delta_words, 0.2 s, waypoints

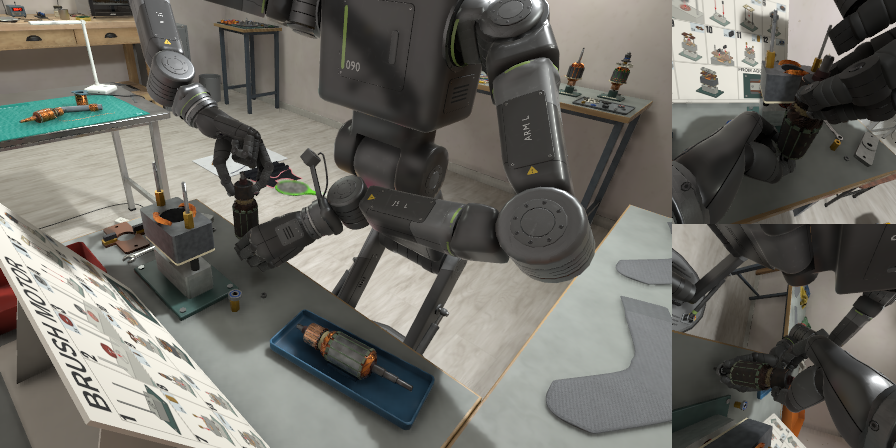R -140 323 636, 17 76 -63, 97 -3 23, 24, tips 15 27 124, 23 66 125, 6 66 125, -10 43 56, -22 42 51. L -137 441 628, -56 67 48, 67 3 74, 5, tips 15 -33 125, 16 -61 125, 6 -44 74, -10 -40 66, -21 -39 60. Base. Camera 1303, 3 52 85, 100 -6 0

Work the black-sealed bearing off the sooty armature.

R down 1 tipaway 0 close 14t505527491i498487496m500487495r500500500l500500500 L right 2 down 10 tipnear 2 tipleft 2 open 1t500500500i500500500m500500500r500500500l500500500 B500500500
